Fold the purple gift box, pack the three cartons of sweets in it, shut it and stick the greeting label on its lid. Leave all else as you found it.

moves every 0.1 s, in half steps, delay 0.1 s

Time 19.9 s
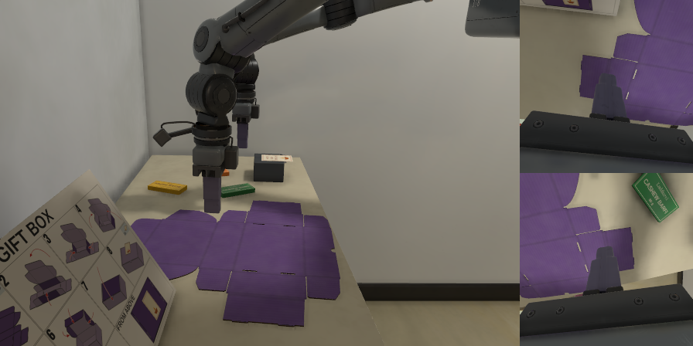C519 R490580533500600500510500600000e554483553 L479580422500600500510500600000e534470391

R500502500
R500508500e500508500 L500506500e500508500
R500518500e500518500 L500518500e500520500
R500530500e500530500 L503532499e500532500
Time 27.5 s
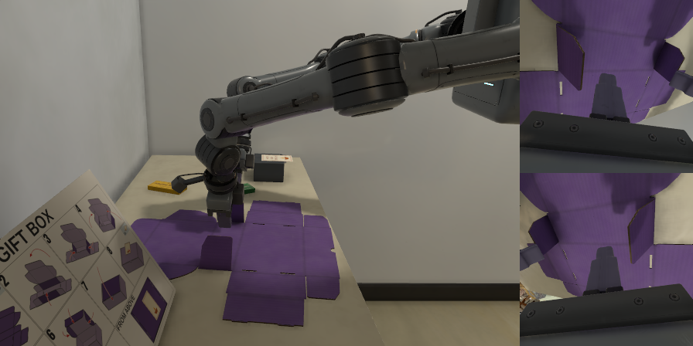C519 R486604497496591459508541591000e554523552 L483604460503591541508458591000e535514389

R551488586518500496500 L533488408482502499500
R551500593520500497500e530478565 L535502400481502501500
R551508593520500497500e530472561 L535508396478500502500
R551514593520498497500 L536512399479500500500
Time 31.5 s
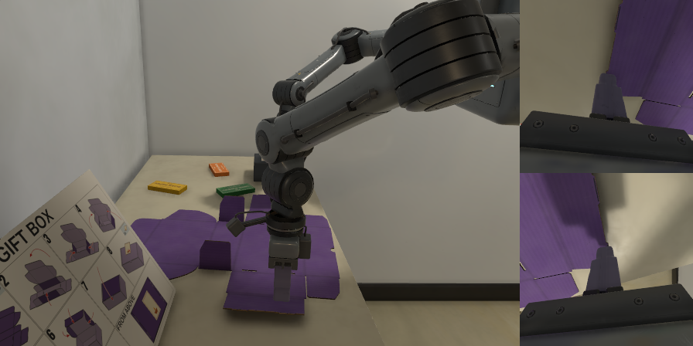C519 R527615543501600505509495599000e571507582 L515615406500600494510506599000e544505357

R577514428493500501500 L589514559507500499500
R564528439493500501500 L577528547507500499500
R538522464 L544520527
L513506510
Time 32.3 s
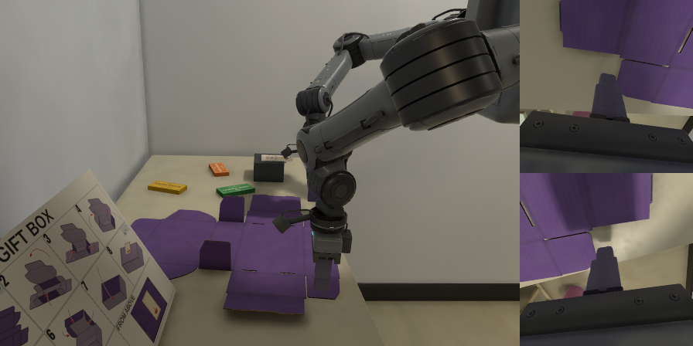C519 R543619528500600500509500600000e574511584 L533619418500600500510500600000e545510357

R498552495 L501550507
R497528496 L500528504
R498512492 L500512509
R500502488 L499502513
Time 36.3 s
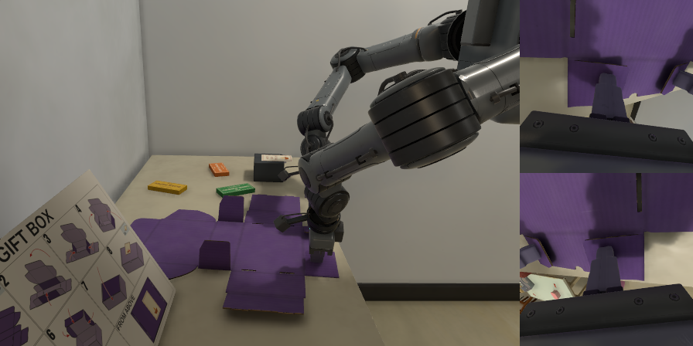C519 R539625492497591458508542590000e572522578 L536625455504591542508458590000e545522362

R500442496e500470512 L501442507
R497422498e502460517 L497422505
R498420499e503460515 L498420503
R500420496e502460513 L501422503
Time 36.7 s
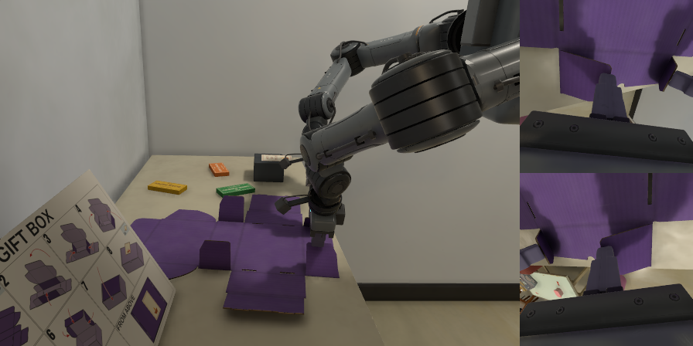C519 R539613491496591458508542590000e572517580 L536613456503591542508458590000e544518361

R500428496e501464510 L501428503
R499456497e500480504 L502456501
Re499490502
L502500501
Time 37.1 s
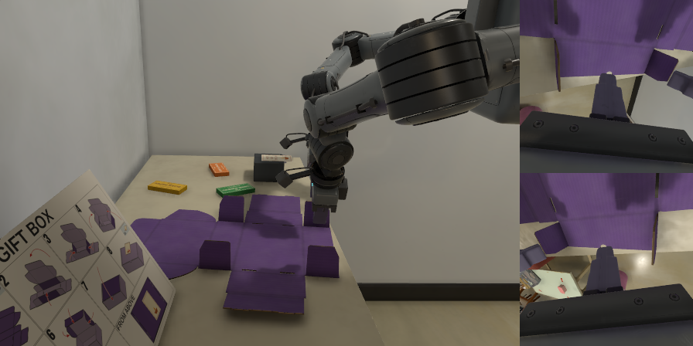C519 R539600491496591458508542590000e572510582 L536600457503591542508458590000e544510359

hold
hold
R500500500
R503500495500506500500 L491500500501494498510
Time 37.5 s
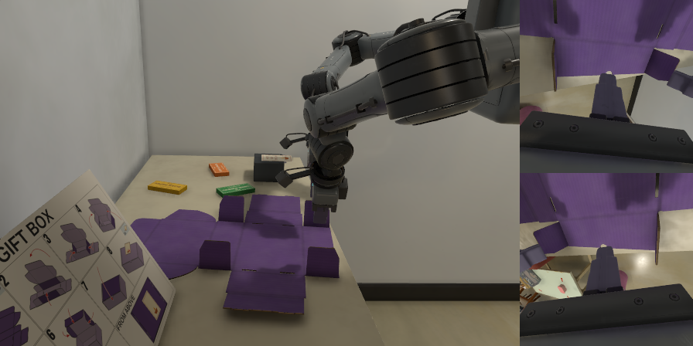C519 R539600491497591458508542590000e572510582 L536600457504591542508458590000e544510359

R508502470498524499500 L455498495501474494506
R513502443497542496500 L420494492500452491507
R516502431497552496500 L404492487499444490500
R517504434497552496500 L404494487499444490508
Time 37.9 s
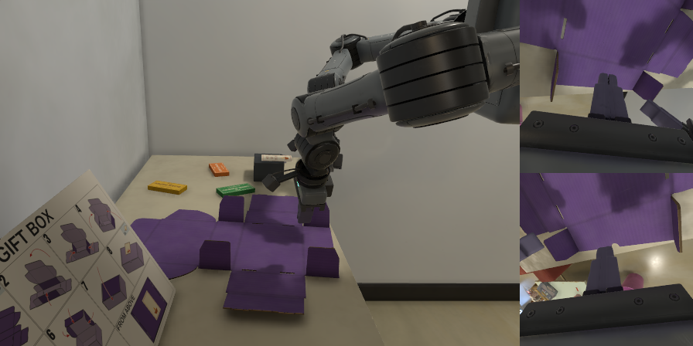C519 R541600482489590458528543586000e570513580 L524599456498591542483458589008e544510359

R517504436497552496500 L406494491500444491500e492498514
R517502436497552498500 L405494490500442491505e490496517
R518502435497552498500 L404494487500442491500
R517504436497554496500 L406494488500444491500
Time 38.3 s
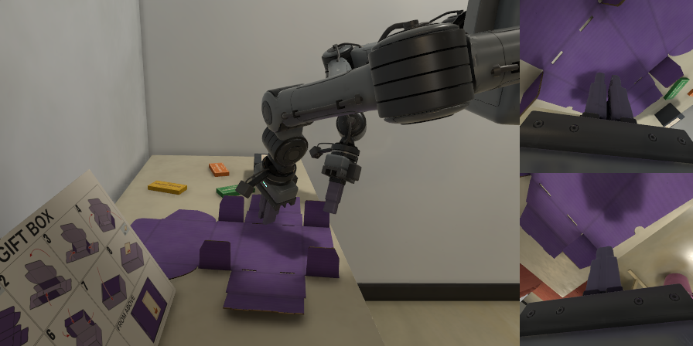C519 R545601468475590464560544567000e563520569 L503598453487591539444461573009e543510362

R517506436497554494500e456522395 L406494488499444490500
R517504436496552495500 L407496487500442488505
R518504439497552496500e466512373 L407494487500442491500
R521504438497554496500e467492358 L411498487500444491500
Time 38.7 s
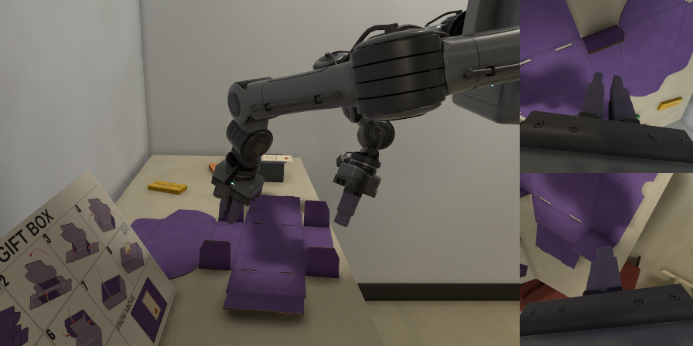C519 R549602454466590473583543537000e553526547 L482597451479593532415467542014e539511370

R519502437497554496500e474470350 L415510489500448491500
R517502445497548496500e487464364 L427522491499456493500
R510502469499528497500e497478420 L459516495499476497500
Re500492475
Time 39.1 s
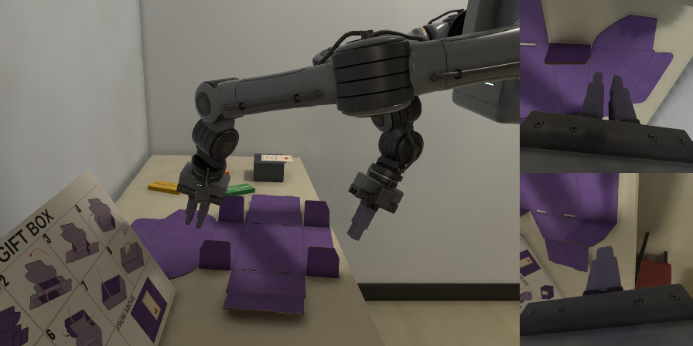C519 R552603441460590485591541505000e548521516 L465600448476594523404473509014e536513384

R501500503500502500500
hold
R501500498
hold
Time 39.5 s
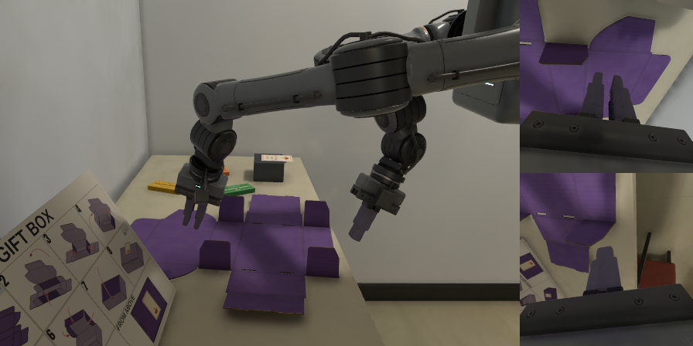C519 R553603441460590486591541503000e548520513 L465600448475594523404472508014e536513386

hold
R497514501e500500500 L500510500
R492536498e500498496 L499526497
R490546497e501500494 L501534498
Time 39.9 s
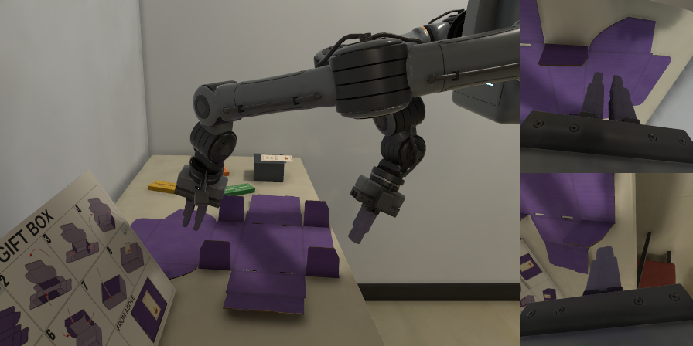C519 R552605441460591486591541503000e548520513 L465601448475594523404472508014e536514386

R491542500e503508499 L501530498
R493538501e504516505 L500524500
R495536502e504518505 L502524501
R493528501e505518507 L504520500
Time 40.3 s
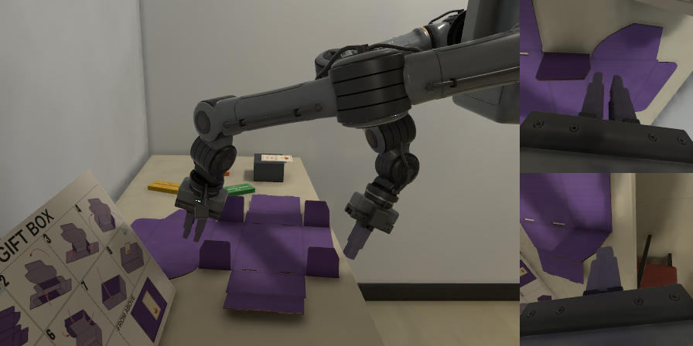C519 R550615441460591486591541503000e548522512 L465608448475594523404472508014e536517387

R488514500e504516514 L507514499
R483502502499502502500e501508514 L512504500
R480492503497502505500 L519496499499500497500
R477482501496502511500 L527488497498500495500
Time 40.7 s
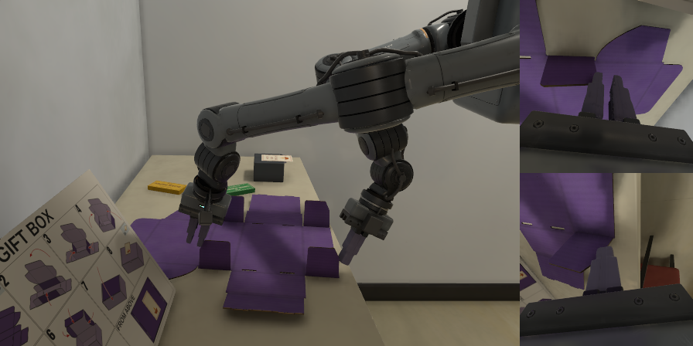C519 R548617441459590486591542502000e549525514 L467610448475594523404472508013e537519386

R469474503493502517500 L534484496499500493503
R461474504491502520500 L541486496499500490500
R456476505493504521500 L546488496499502490500
R453480506493504521500 L549492495499502490500
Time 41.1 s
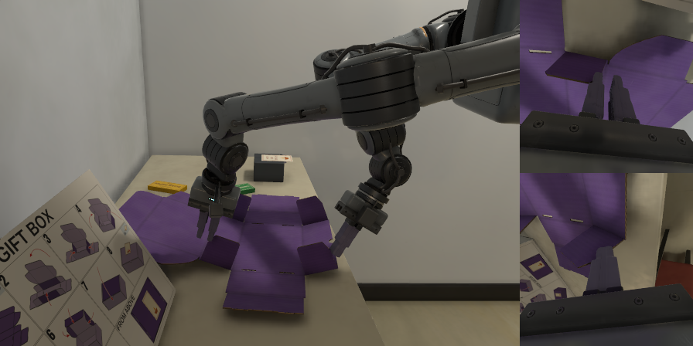C519 R542612441449584481585552499000e548523517 L473606447479595523403477508015e537517382

R451486505491504520500 L549498495499500490500
R452490508491504520500e494478510 L550504496499500490500
R454492509491506520500e492474502 L550508496499500490500
R456496510491506520500 L549514495499500490500
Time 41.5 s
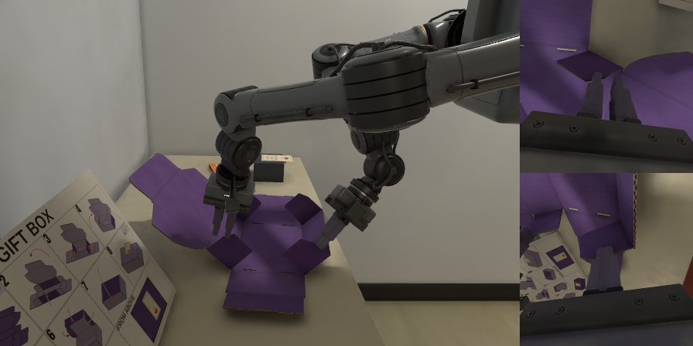C519 R533608442436574477577564492000e547519520 L483604446484596522402482509015e538516377

R456498510489504519500 L549518495
R456504510491504516500 L546522496
R458508509496504511500 L544524495499500497500
R469510506499502506500 L544528495e507508483
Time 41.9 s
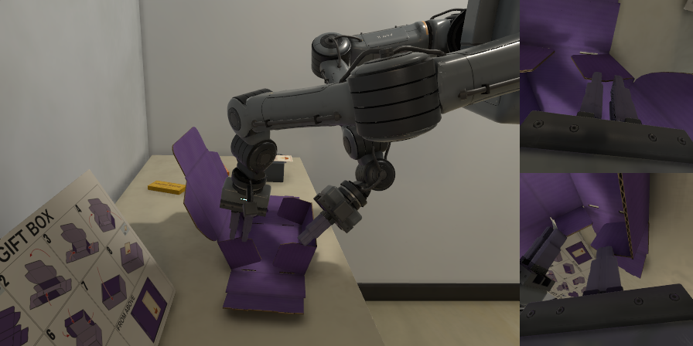C519 R523607443427563474568572484000e546513519 L492606446487597522402485509016e540518372

R484510505 L541528496
R494508503500500500500 L536522497499500497500
L532510500499500493500
L529502502500500488500
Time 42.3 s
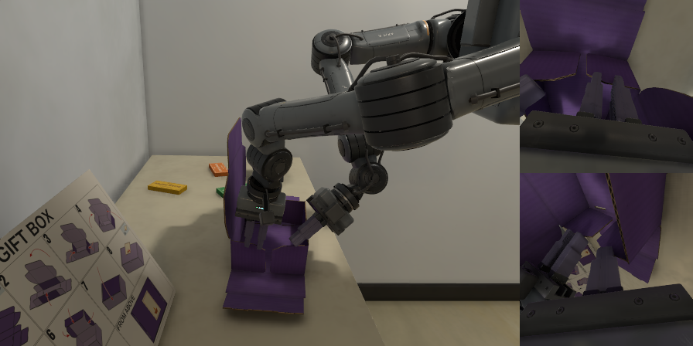C519 R520608443425561474566573483000e546511518 L500610445489597522401487509016e542520369

L529502502498500487500
L527504501498500487500
L528508500499500486500
L522508498500500488500
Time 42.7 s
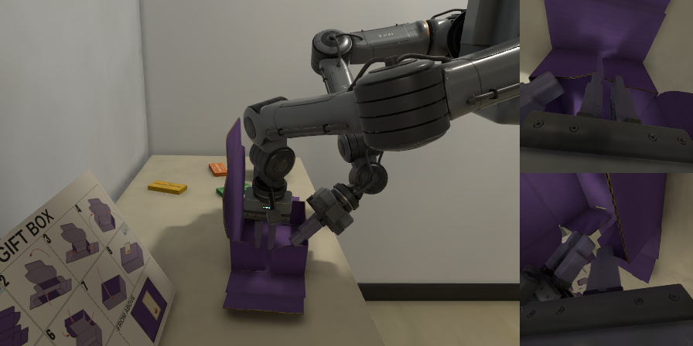C519 R520608444425561474566573483000e546511518 L505610445498598521400496509016e541520369

hold
hold
R505500503
R521474512502500497500e499496522
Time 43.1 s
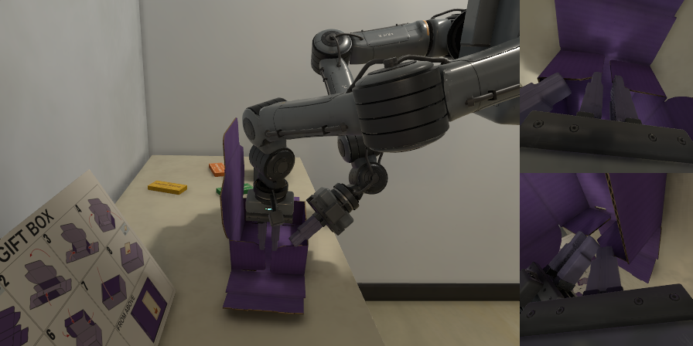C519 R520608444425561474566573483000e546511518 L507611445501598521400499509016e541520370

R540448527502500492500
R539450565506500478500
R531470604513500461500e510472618
R527482628516500451500e518446620
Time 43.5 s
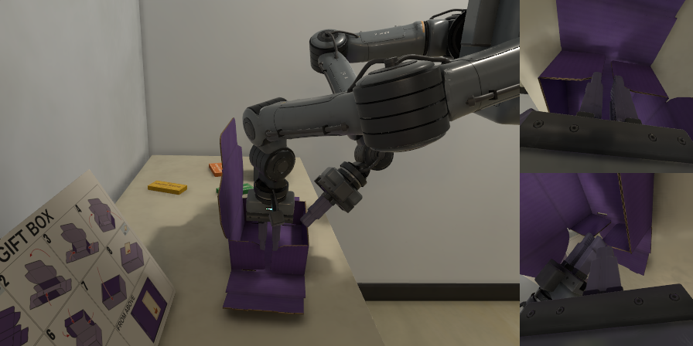C519 R527599454433571476574565486000e546511530 L507610445501598521400500509016e541520370

R525490631513504448500e528442619
R516494626507518451500e535454605 L500506500
R507498614501532457500e536472587 L500508500
R496502594495546468500e530486565 L501510498
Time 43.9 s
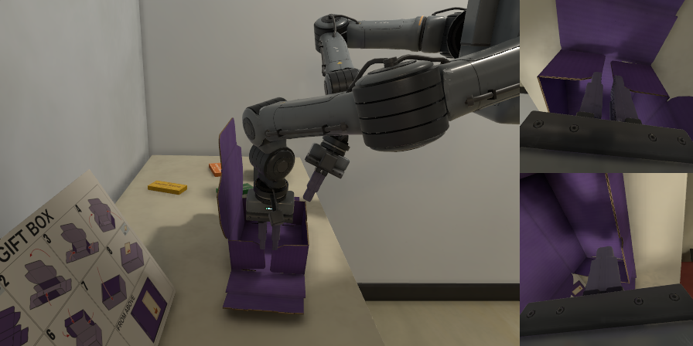C519 R531596481461591486591536482000e552500555 L507610445502598521400500509016e541520370

R487508577493556475500 L501512498
R482508568493560480500
R483508566492560482500 L501510498498500499500
R484508565491560483500
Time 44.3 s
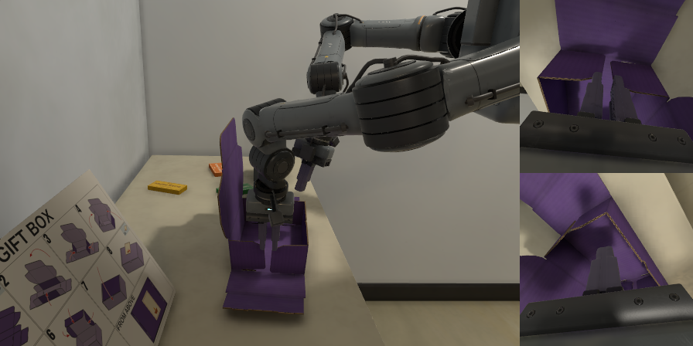C519 R528598498475597494580518443000e558499567 L507611445502598521400500509015e541520370

R486508566491560483500
R484506565491558483500e524500532 L501510498500500500500
R484506565492558482500e521498528
R483506564490560481500e522504526
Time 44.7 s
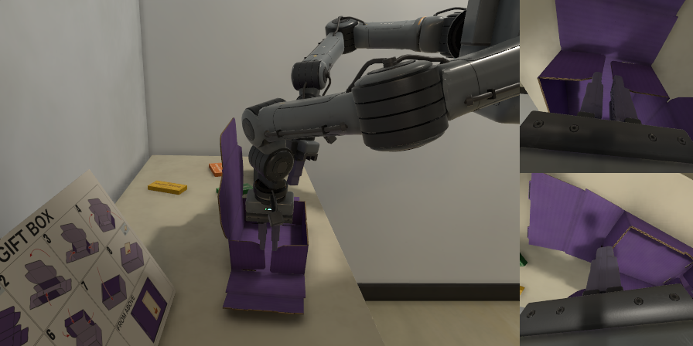C519 R525599512485599496548504413000e564500575 L507611445502598521400500509015e541520370

R483508564489558482500
R482512568491558483500
R483522575493554484500
R485544588495538488500
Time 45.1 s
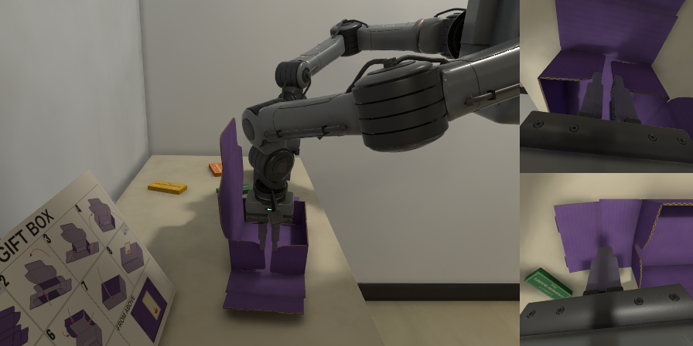C519 R520601527496600493505493400000e569502580 L507611445502598521400500509015e541520370

R485566600497520494500e521524519
R486578602e518526512
R488576594e510530506
R496548557
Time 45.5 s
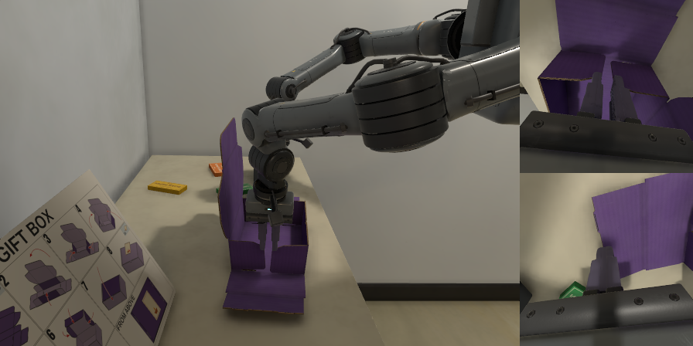C519 R517616549500600491491491401000e573508584 L507611445502598521400500509016e541520370

R499516518
hold
hold
hold
hold
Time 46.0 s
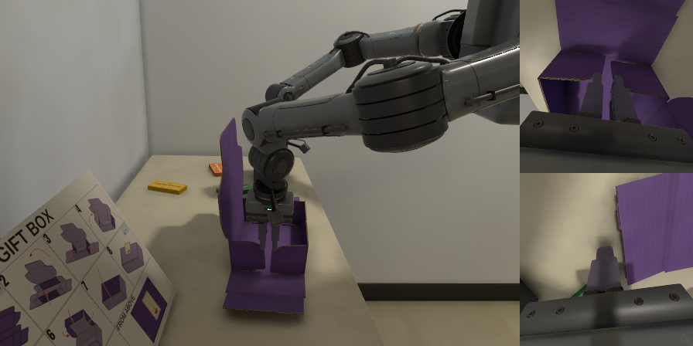C519 R517620553499600491491491401000e574510584 L507611445502598521400500509015e541521370

R504514497493502501500
R504528493483502502500
R504536493477502503500
R502532492476500502500
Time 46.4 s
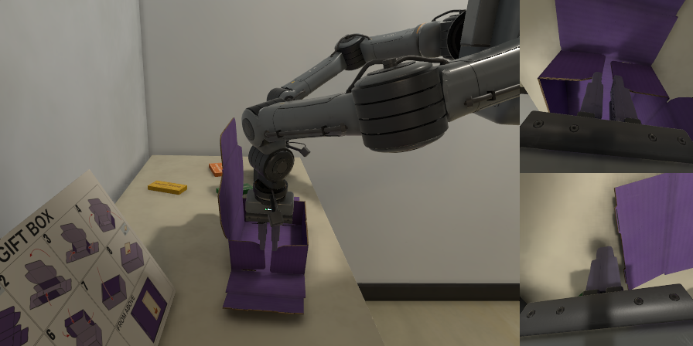C519 R517624552499598483490483402000e575512585 L507611445502598521400500509015e541521370

R501514487478500502500
R499492477483500502500
R498470471476500502500
R498454467466500504516
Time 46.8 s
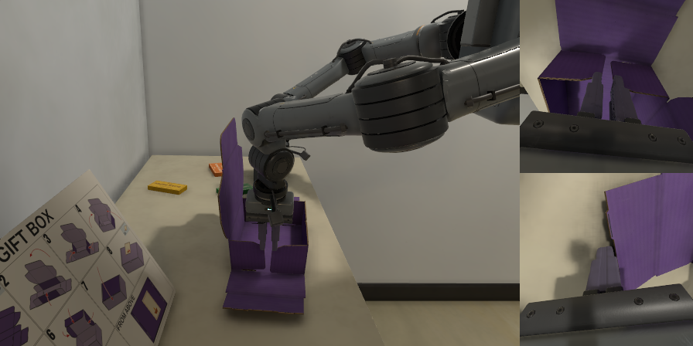C519 R517625548497594467491467406000e578516586 L507611445502598521400500509015e541521370

R496446461463500505500
R495446456465500506538
R488448456468498512500e523494515
R482454462474498518540e522494514
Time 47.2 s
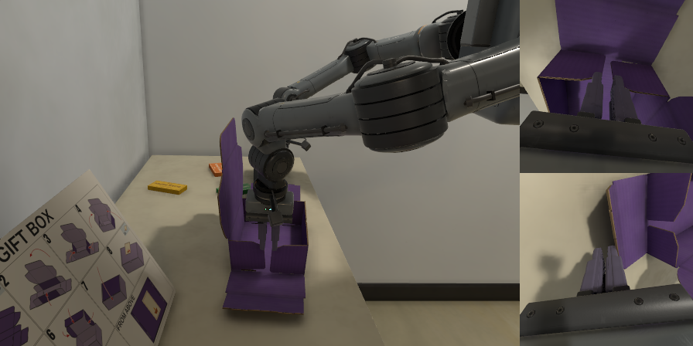C519 R515613540493582444493443418014e584515591 L507611445502598521400500509015e541521370

R477458455482498520534
R475464442487500520534
R474468428491500520500
R475474422496500519500
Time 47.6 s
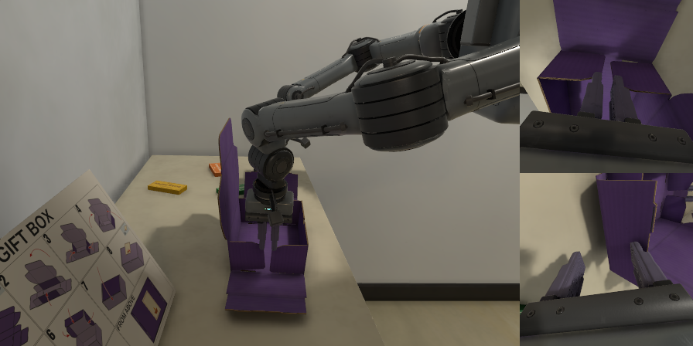C519 R510604529483573434503433426070e587515593 L507611445502598521400500509015e541520370

R473488418505502516500
R473504421512504516496e467508477
R477518427520506513500
R479526440526508510493
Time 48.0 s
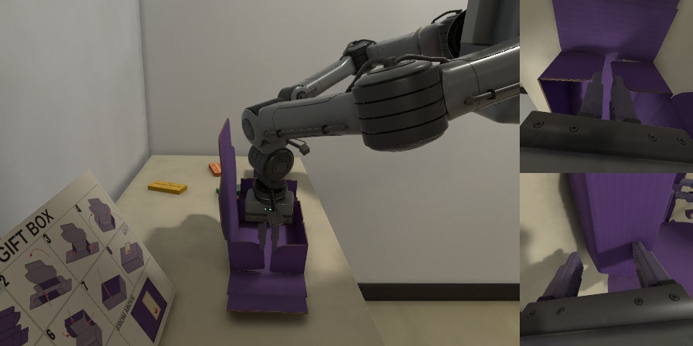C519 R504602512473573438511438422070e583517590 L507611445502598521400500509015e541520370

R482532454532512509500
R486534467536514506500
R489532478536512506500
R492532489536512506492
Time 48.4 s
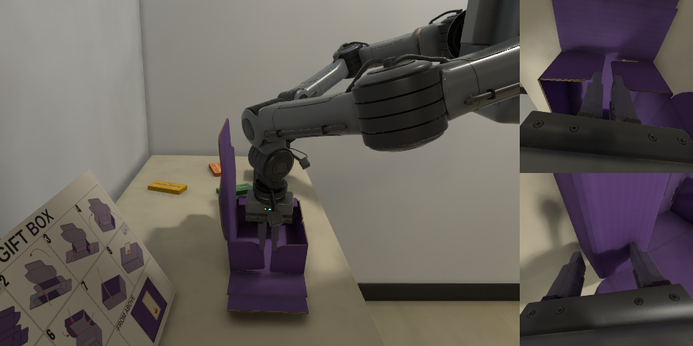C519 R500609502464584459507458409063e574519582 L507611445502598521400500509015e541520370

R498536499536514502500e455502450
R499538506535516499493
R501540510536514497500
R507544508534514496500
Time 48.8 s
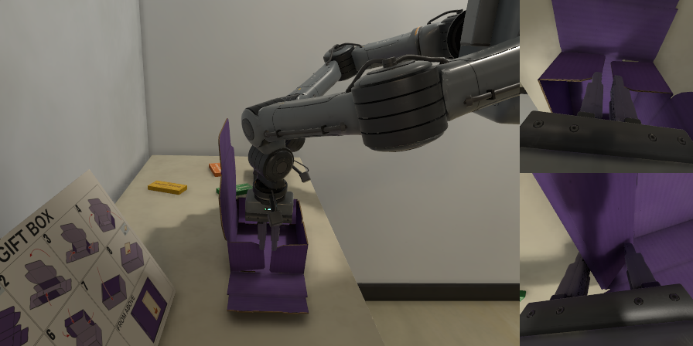C519 R499616502460590486497483401049e565520571 L507611445502598521400500509015e541520370

R507542508525512496500
R504534509515506497482
R504518514507502499500
R504506509503500499479
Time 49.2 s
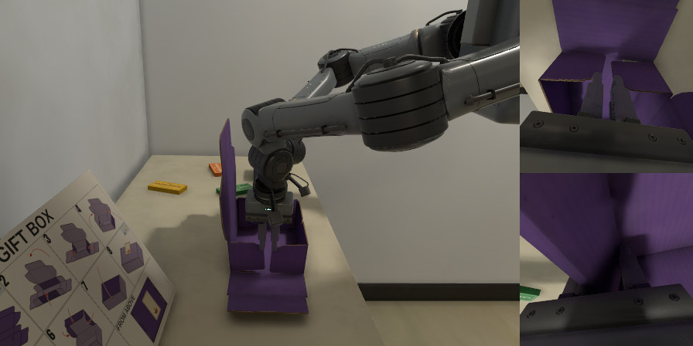C519 R499623504461592503491500400031e559524561 L507611445502598521400500509015e541520370

R506502510
R505504512503502499490
R502502513503504499491
R503502515503504499492
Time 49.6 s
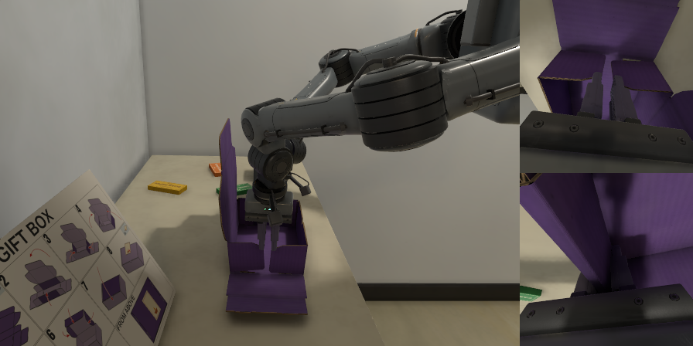C519 R500623506461592502492499400015e560524562 L507611445502598521400500509015e541520370

R502502513503504499493
R500502512503504499493
R499502511503504499493
hold
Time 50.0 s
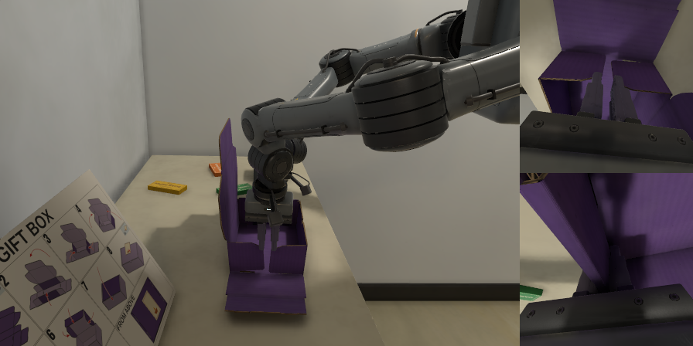C519 R500623506461592502492499400014e560524563 L507611445502598521400500509016e541520370

hold
hold
hold
R500510512501506498507e495498493
R500518512
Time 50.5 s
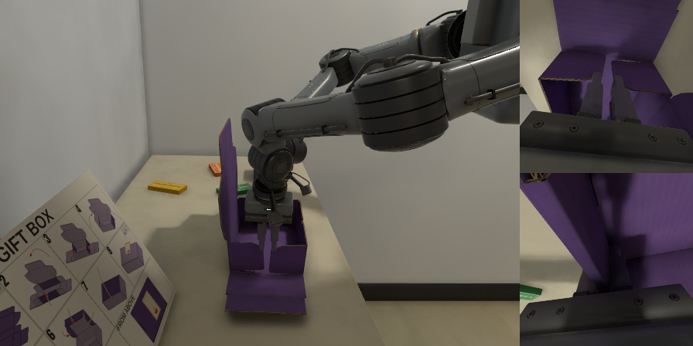C519 R500623506461592502493499400013e560523563 L507611445502598521400500509016e541520370

R500526512
R500536512
R500540512503506499507
R503536511
